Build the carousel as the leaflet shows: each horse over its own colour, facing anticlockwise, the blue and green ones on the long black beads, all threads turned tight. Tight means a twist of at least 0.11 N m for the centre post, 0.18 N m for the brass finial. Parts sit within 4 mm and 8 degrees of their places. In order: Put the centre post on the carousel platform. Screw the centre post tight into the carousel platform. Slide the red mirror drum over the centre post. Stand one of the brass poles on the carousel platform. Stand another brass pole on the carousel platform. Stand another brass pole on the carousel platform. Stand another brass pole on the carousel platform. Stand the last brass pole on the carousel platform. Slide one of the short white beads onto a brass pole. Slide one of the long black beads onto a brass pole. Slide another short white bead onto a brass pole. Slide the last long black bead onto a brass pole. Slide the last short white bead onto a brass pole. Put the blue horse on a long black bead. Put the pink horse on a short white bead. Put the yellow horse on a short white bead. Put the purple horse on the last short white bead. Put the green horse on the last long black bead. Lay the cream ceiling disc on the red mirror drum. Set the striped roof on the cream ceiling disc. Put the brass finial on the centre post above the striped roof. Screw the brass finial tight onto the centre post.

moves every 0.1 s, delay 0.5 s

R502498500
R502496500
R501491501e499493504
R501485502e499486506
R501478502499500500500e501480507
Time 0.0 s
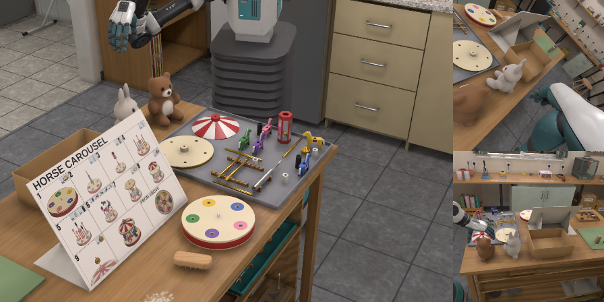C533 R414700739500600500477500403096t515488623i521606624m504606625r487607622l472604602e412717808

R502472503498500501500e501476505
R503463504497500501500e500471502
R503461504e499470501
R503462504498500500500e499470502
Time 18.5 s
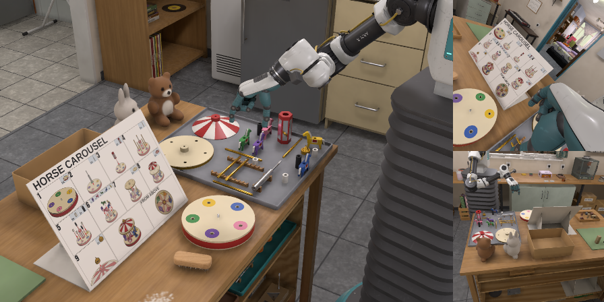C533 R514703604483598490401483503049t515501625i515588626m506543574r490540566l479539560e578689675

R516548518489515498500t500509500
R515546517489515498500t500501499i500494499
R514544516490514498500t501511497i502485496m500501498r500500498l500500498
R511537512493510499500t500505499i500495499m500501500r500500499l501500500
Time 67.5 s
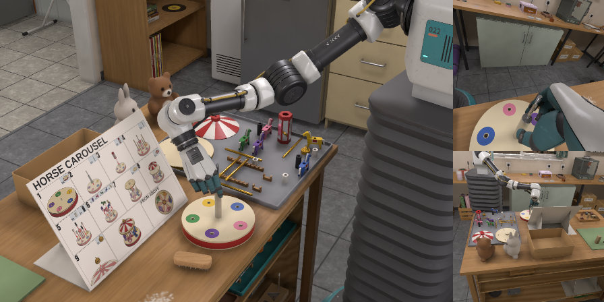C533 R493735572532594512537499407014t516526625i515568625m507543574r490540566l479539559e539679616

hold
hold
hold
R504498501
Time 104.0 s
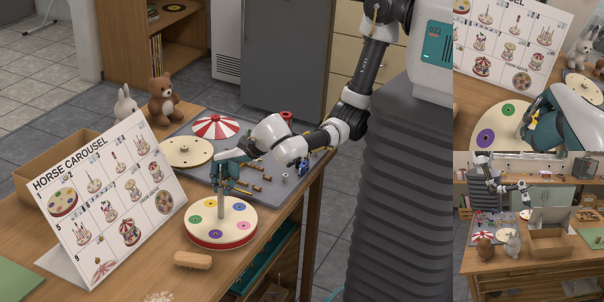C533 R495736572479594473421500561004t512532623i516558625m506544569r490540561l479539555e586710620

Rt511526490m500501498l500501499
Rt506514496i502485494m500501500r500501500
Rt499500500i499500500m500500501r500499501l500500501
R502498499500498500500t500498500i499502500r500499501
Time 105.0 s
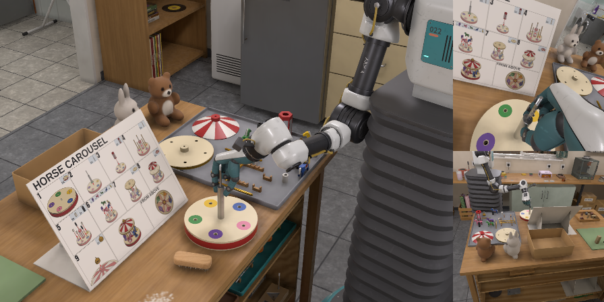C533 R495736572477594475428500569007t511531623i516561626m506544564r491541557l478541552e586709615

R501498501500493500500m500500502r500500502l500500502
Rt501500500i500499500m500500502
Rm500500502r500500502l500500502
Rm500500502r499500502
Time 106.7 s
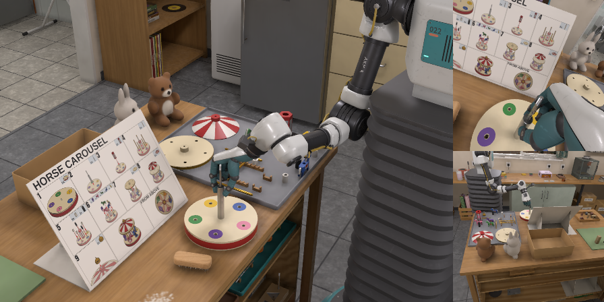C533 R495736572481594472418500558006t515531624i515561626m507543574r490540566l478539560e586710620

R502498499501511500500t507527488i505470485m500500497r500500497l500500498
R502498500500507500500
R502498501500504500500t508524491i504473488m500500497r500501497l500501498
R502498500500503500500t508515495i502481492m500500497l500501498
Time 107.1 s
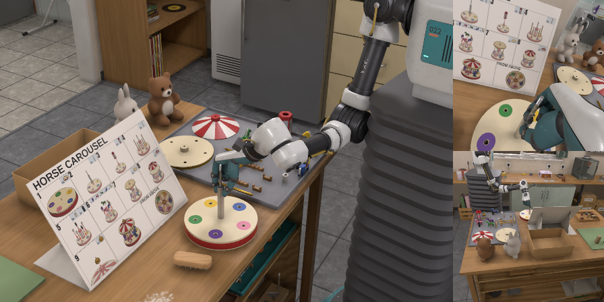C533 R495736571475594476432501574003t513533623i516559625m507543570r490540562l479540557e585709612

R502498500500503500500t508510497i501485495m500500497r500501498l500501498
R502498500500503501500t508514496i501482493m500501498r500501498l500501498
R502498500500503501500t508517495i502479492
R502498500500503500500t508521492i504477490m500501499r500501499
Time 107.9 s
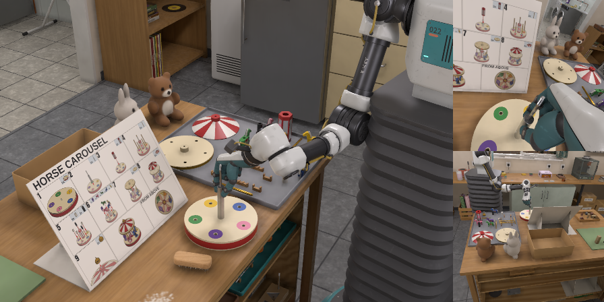C533 R495736571472594481446500584004t513533623i516560626m507544563r490541557l478541552e584707608

Rt505527488
hold
hold
Rt502514495i502485494
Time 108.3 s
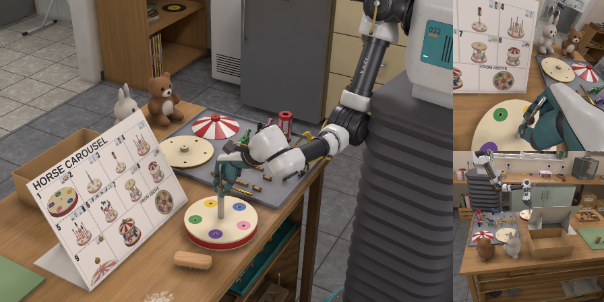C533 R495736571471594482449500586003t516534624i516559625m507545563r490543556l478542551e584707607

Rt500499500i500499500
Rt500498500i500502500
Rt500496500i500504500
Rt500494500i499507499m500500502r500499502l500499501
R501499500t499494500i499506499m500499507r500498506l500499503
Rt500497501m500499505r500499504
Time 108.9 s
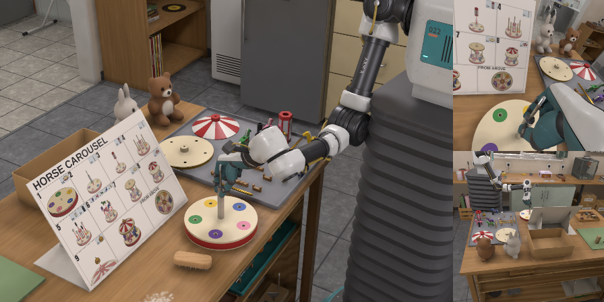C533 R495736571470594483451500587003t515534623i516559625m507545562r489543556l478542551e583707606

Ri500501500m500498505r501497504l501498506
R503492501m500498504r500499504l501500503
R507481504r500499505l500501503
R510472512500501501500i500499500m499500502r500500502l500500502
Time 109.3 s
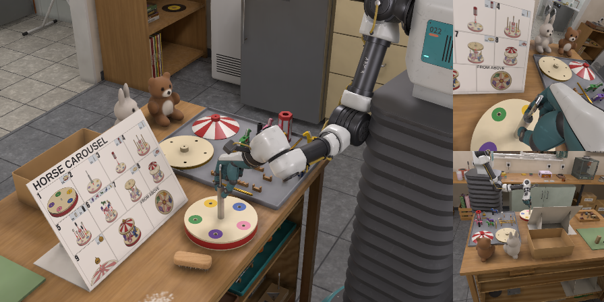C533 R495736571470594483451500587012t515528624i515566625m507544564r490543557l478541552e584707606

R511470523500502502500m499501502r500500502l500500502
R509476536499503503500
R506488547498504504500l501500501
R503497554498504504500m500501501
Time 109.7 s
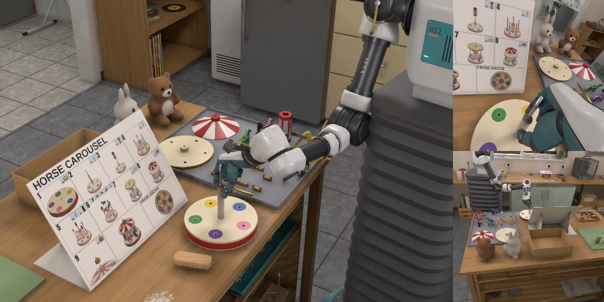C533 R496734572470594483451500587014t515526625i515568625m507542571r490540563l478540557e584707607

R502501557498505504500m500501501
R502501556499505505500m500501501l500499500
R502500555499505505500m500501501
R502500555498505505500
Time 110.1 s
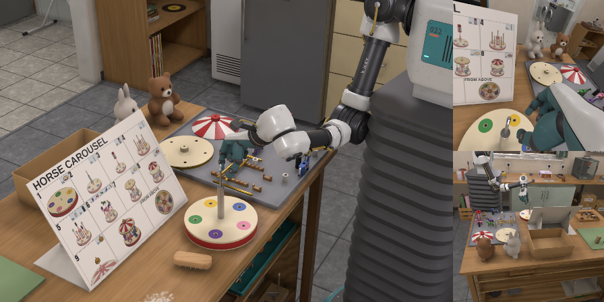C533 R499725582467593483454500589014t515526625i515568625m506542573r490540566l478540559e585709612

R501501556498505505500
R501501553498505504500
R501501551499504504500
R501500543499504504500
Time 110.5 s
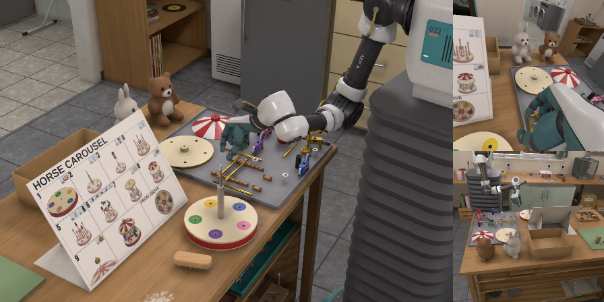C533 R499725605460590483460500592014t515526625i515568625m506543573r490540566l479539559e584710636

R501500531499503503500
R501499517
hold
hold
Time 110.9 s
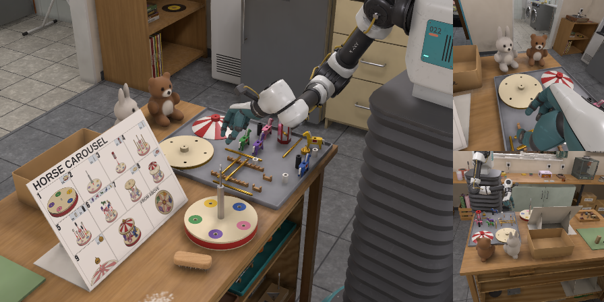C533 R499726627453587483466500594014t515526625i515568625m506543574r490540566l478539559e581700668

R500499498
hold
hold
hold
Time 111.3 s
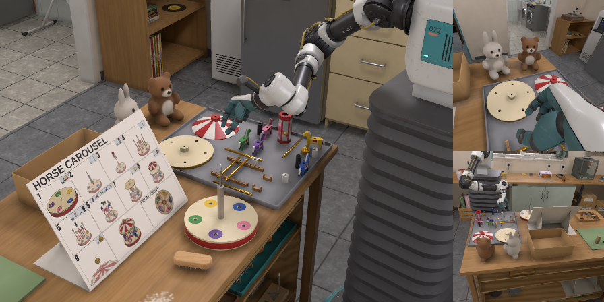C533 R499726639450585483469500595014t515526625i515568625m506543574r490540566l478539559e572679689

hold
R500498497
hold
R500499497
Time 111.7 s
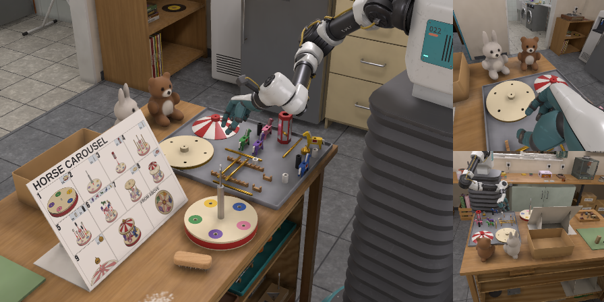C533 R499726639450585483469500595014t515526625i515568625m506543574r490540566l478539559e571678690

hold
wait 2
B498502496
B493507484
B486515466
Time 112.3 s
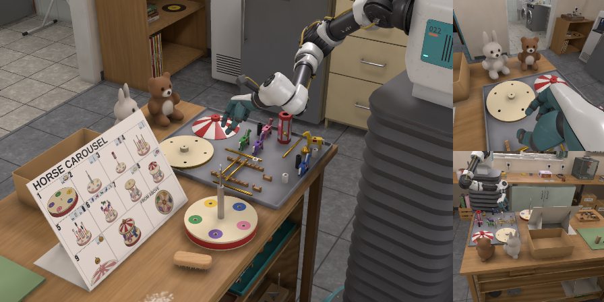C533 R499726638450585483469500595014t515526625i515568625m506543574r490540566l478539559e571678690

B480522450
B476527439
B474530435
B474530434
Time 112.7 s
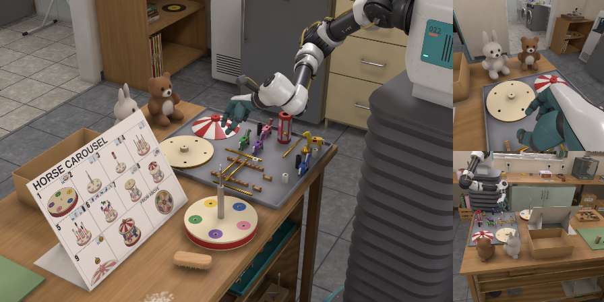C533 R499726639450585484469500595014t515526625i515568625m506543574r490540566l478539559e572678690

B476527440
B481521452
B486515466
B494507484
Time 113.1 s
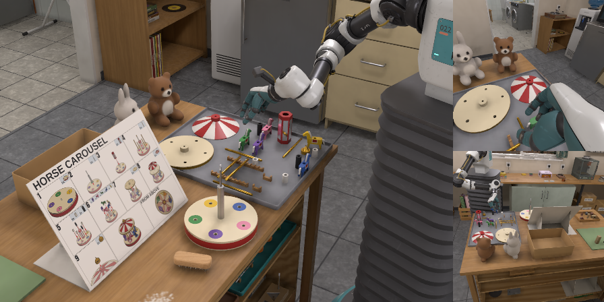C533 R517726657448585490482500598014t515526625i515568625m506543574r490540566l478539559e596679698

hold
hold
hold
hold
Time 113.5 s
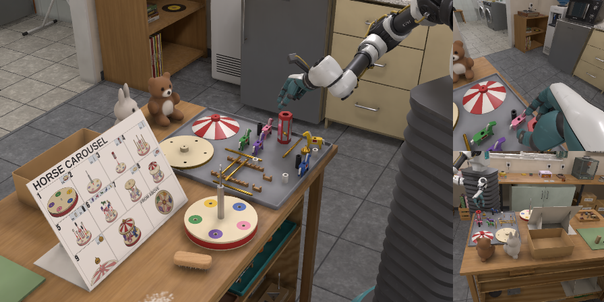C533 R545726678447585500500500600014t515526625i515568625m506543574r490540566l478539559e629679704

hold
hold
hold
hold
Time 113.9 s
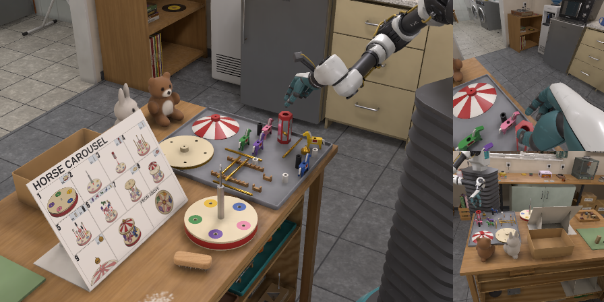C533 R548727681447585501503500600014t515526625i515568625m506543574r490540566l478539559e634679704

hold
R499505499t500490500i500509500
R499511500t500486500i500513500
R500514500i500512500
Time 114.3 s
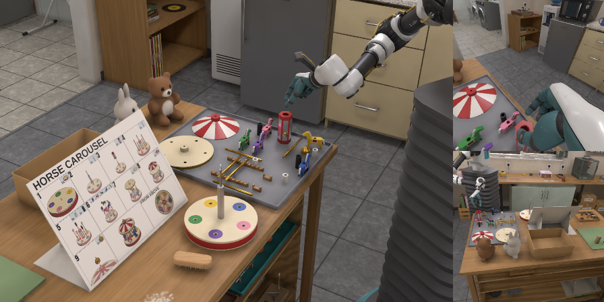C533 R549726681447585501503500600014t515526625i515568625m506543574r490540566l478539559e634679705

R499512500
R499507499
R499503499500501500500
R500500499
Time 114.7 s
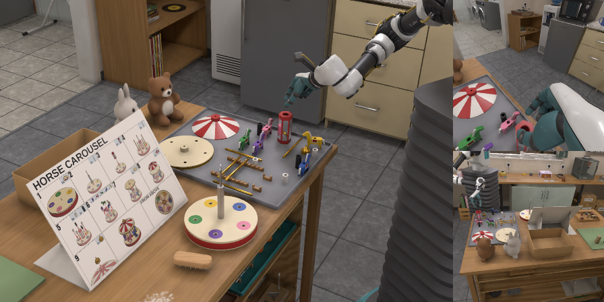C533 R548727681447585501503500600017t515525625i515570625m506543574r490540566l478539559e635679704

hold
hold
hold
R500507498
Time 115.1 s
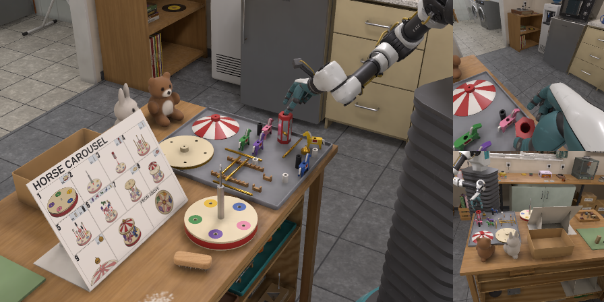C533 R548732681447585501503500600035t515513625i515581625m506544574r490540566l478539559e638685700

R500516498501499500500
R501520498
R501517499501500501500
R501512499
R500508499
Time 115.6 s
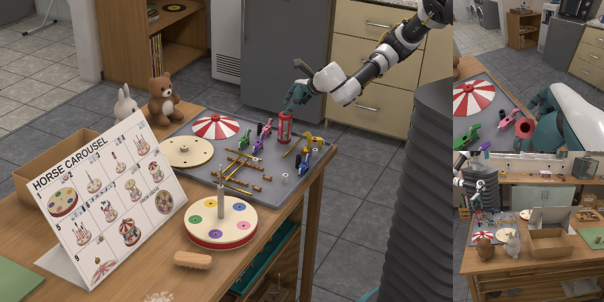C533 R548732681447585502504500600035t515513625i515581625m506544574r490540566l478539559e638686699

hold
hold
hold
Rt500507500i500495500
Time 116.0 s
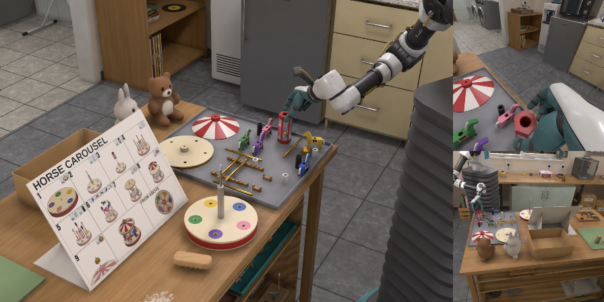C533 R548739681447585502503499600035t515513625i515581625m506544574r490540566l478539559e642692694

hold
Rt500506500i500495500
Rt500504500i500495500
Rt500504500i500495500
Rt500504500i500496500
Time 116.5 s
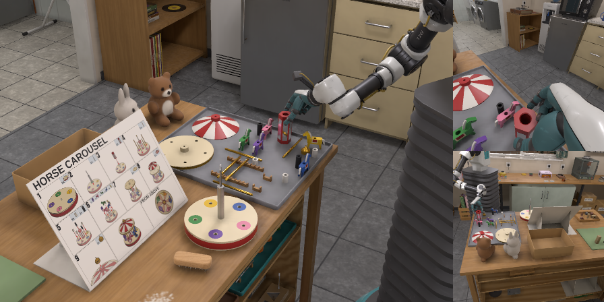C533 R548741682447585502503499600035t515513625i515581625m506544574r490540566l478539559e643693692

Rt500500499i500499500
Rt500506499i500493499m500500499r500500499
Rt500513497i501487497m500500497r500500497l501500497
Rt501518496i502483496m500500497
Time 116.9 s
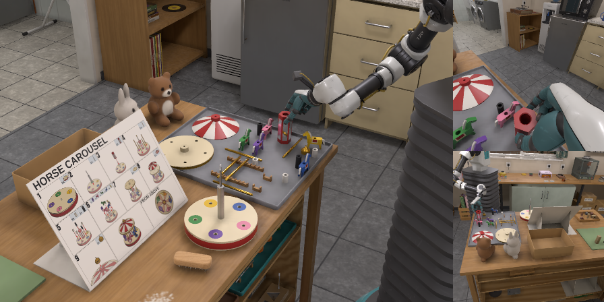C533 R548741681447585502503499600025t515520625i515575625m506544574r490540566l478539559e643693692

Rm500500497r500500497
R500493498t502517496i502484496m500500497r500500497l501501497
R499485498m500500497
R498477497500499500500m500500497r500500497
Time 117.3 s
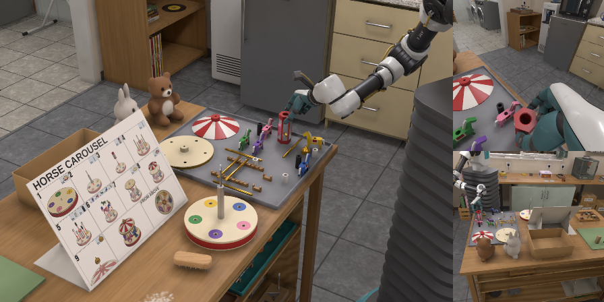C533 R548741682447585502503499600022t515521624i515573625m506544573r490540566l478539559e643693692

R496474493499498499500m500500497r500500497l500500498
R489475479500494499500
R482477464500490500500m500500497r500501497l500500498
R477478453500487500500
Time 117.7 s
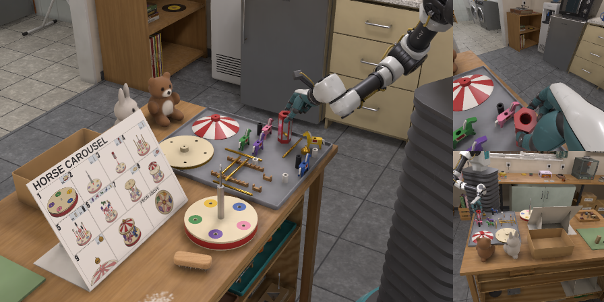C533 R548740681447585502503499600020t515522624i515572625m506544569r490540562l479540555e643693692

R476478450500486500500
R476478450500486500500m500501498r500501499l500501499
R476479451500486500500
R476479452500486501500
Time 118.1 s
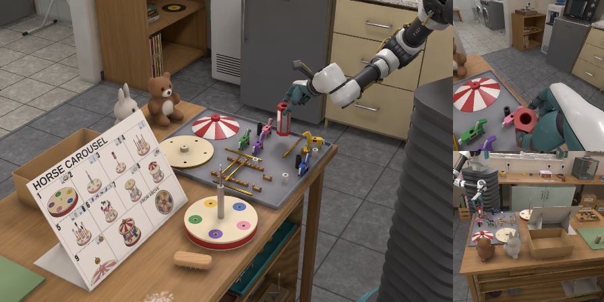C533 R545731677447585499498500600020t515522624i515572625m506544566r490540559l479540553e639689696

R476478452500486501500r499501499l500501500
R476478451500486500500
R476478451500486500500
R476479451500486500500
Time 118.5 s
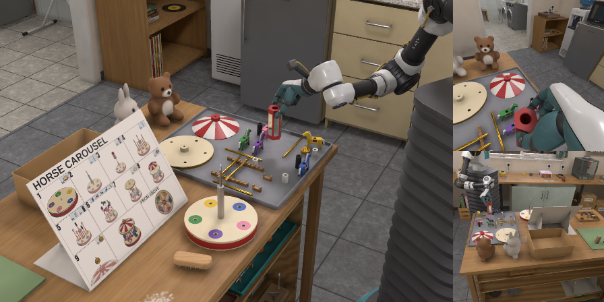C533 R536723657449585489479500598021t515522624i515572625m506544563r490541557l479541551e635703677

R476478452500486501500
R477478452500485501500
R477478451500485501500
R477478452500486500500
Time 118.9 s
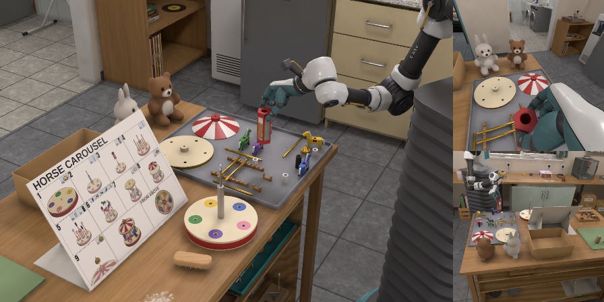C533 R527715638452585480461500592021t515522624i515572625m506545562r490542556l478542551e627709656

R476477452500486500500
R477477452499486500500
R477478451499486501500
R477478452500486501500
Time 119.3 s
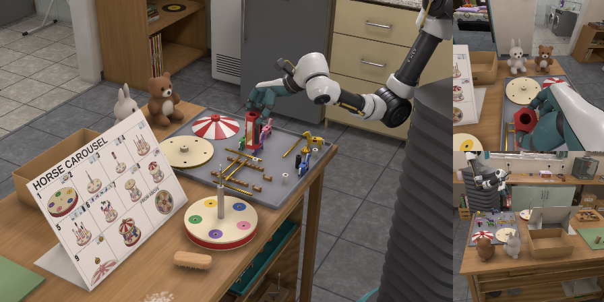C533 R517707618456585471444500583021t515522624i515572625m506545562r490542556l478542551e618709636

R477478453500486500500
R478478454500486500500
R480480457499488500500
R485488467499491501500
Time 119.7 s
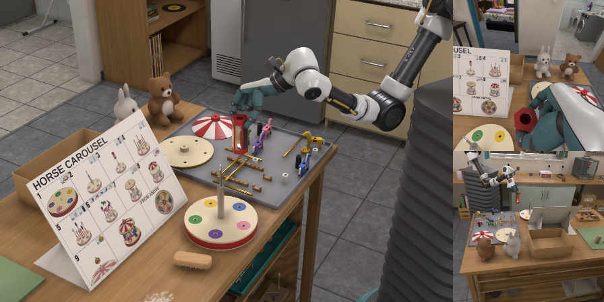C533 R507699599463585462429500570021t515522624i515572625m506545562r490542556l478542551e609703621

R491495478500494501500
R497500490
hold
hold
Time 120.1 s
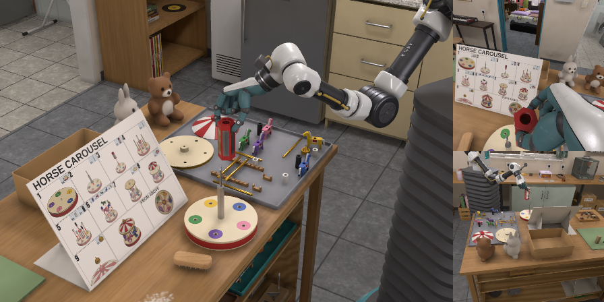C533 R498691580471585457417500556021t515522624i515572625m506545562r490542556l478542551e600693609

hold
R502498499499499500500
hold
R501498500500500500500
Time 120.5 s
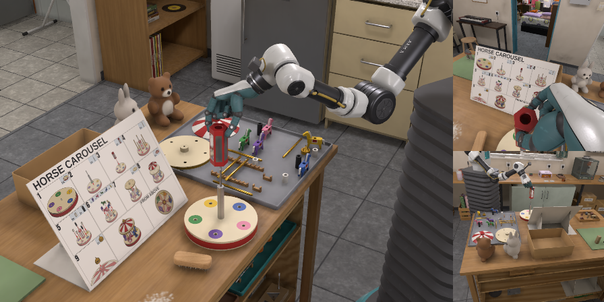C533 R494690572474585455413500549021t515522624i515572625m506545562r490542556l478542551e596688604

R502504500
R504515500500500501500
R506528500499500501500
R505534501
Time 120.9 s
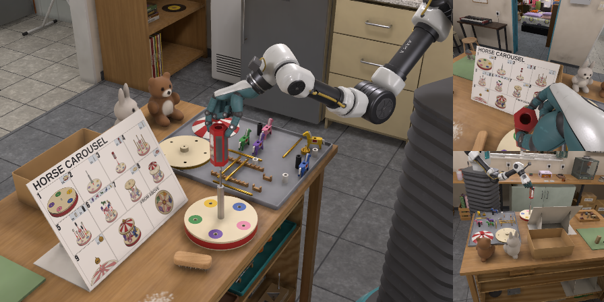C533 R495690572474585454413500549021t515522624i515572625m506545562r490542556l478542551e596688604

R503532500
R501526500
R501516499
R501506500
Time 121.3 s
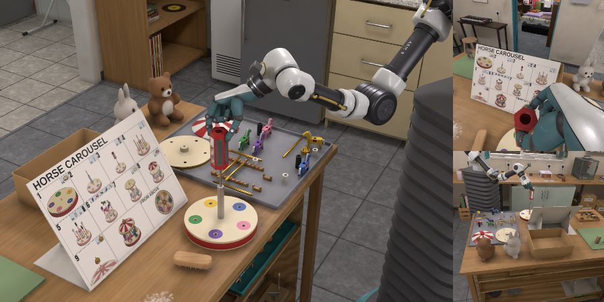C533 R495694572474585454413500549021t515522624i515572625m506545562r490542556l478542551e597689605

hold
R502498500
hold
hold
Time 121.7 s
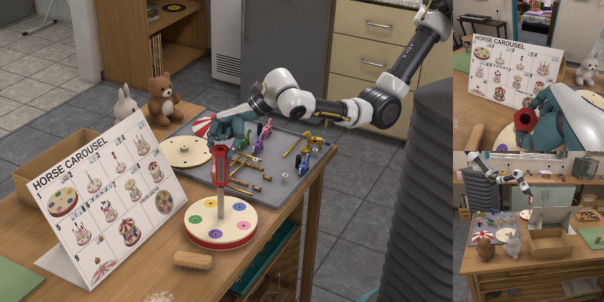C533 R495706572474584453413500549021t515522624i515572625m506545562r490542556l478542551e602694607

hold
R502497500
R504497500
hold
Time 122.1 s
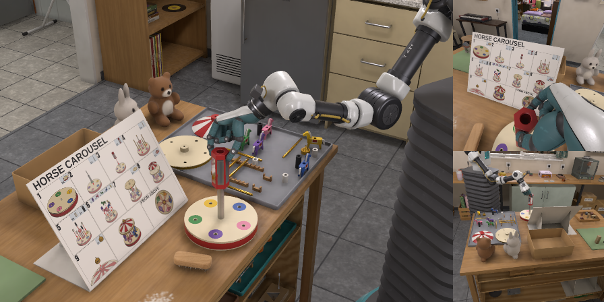C533 R495707572473584453413500549021t515522624i515572625m506545562r490542556l478542551e602694608

R503498500
hold
hold
R500500500
R499503499501500501500
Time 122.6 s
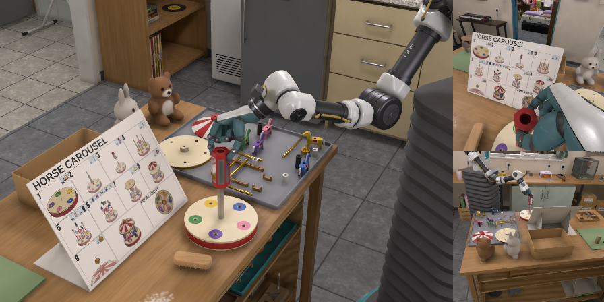C533 R496707572473584453413500549021t515522624i515572625m506545562r490542556l478542551e602694608

R499504499
R500505499
R501504500
R502504500
R502502500
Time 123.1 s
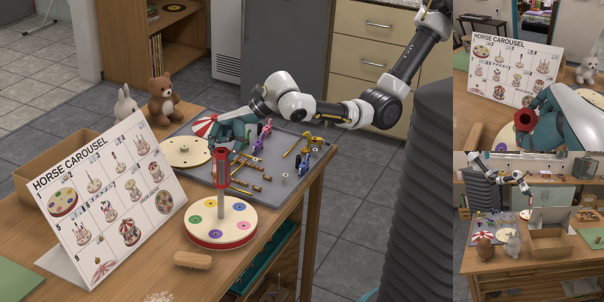C533 R496708572473584453413500549021t515522624i515572625m506545562r490542556l478542551e603694608

hold
hold
hold
R501510499
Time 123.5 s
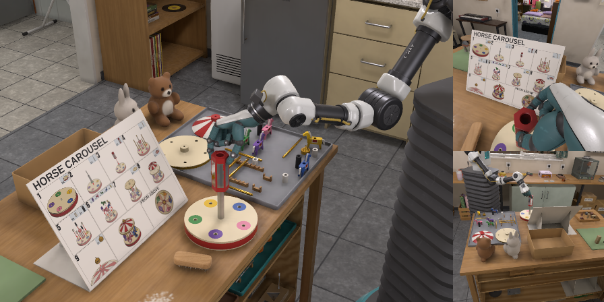C533 R495710572473584454413499549021t515522624i515572625m506545562r490542556l478542551e603695608

R501523499
R502535500500501499500
R502538500
R502538500
R501533500
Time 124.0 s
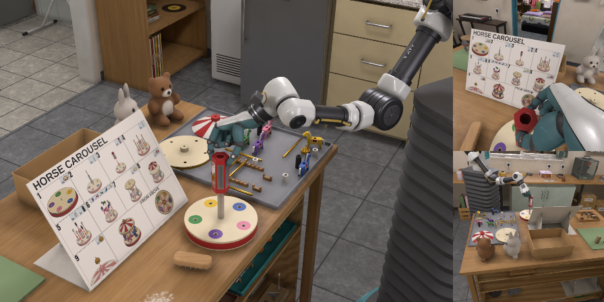C533 R495711572473584454413499549021t515522624i515572625m506545562r490542556l478542551e603695608

R502524499
R502514499
R502505500
R501500500
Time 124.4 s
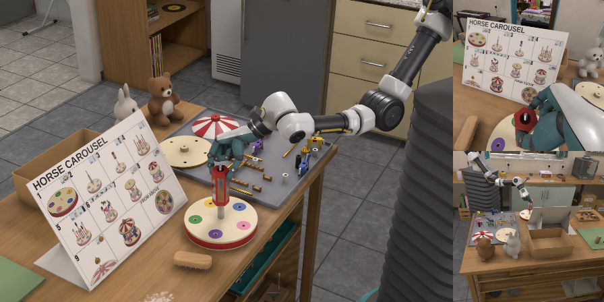C533 R495724572473585454413500550021t515522624i515572625m506545562r490542556l478542551e605697610

hold
hold
hold
Rt500513498i501487498r500501500
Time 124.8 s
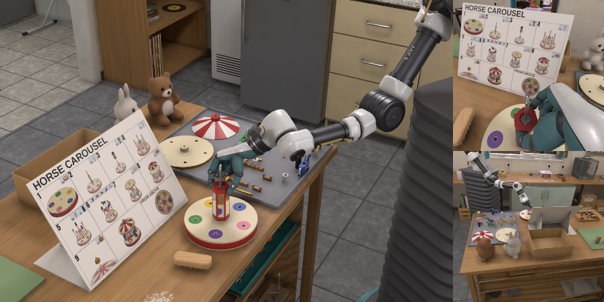C533 R495735572473585454413500550021t515522624i515572625m506545562r490542556l478542551e606698611

Rt500504499i500496499
Rt500499500i500501500r500499500
Rt500497500i500503500r500499500
Rt500495500i500505500
Rt500491500i500509500m500499505r500499502l501498502
Rt500493500i500506500m500499506r500499506l500499502
Rm500501507l500498506
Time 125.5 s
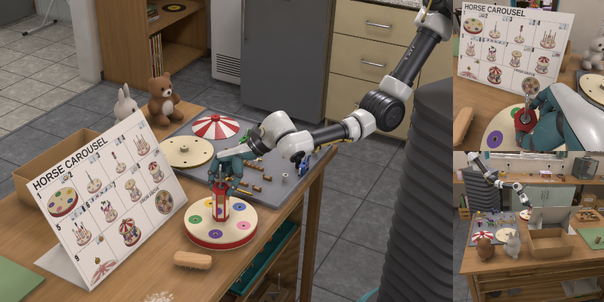C533 R495735572473585454413500550023t515521624i515573625m506545562r490542556l478542551e605697611

Rt500499500m500500506l500500504
Rm500500505r500500502l500500502
R502498501501500500500m500499504r500500502l501500502
R505498510504500498500r500500502
